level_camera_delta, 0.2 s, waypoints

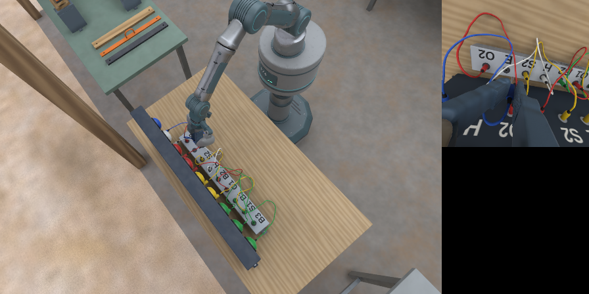R -223 1215 499, -16 96 -22, 57 -10 -82, 11. Base. Camera 1382, -9 93 36, 100 9 0

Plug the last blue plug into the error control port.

R478527500498495512489 B500500500
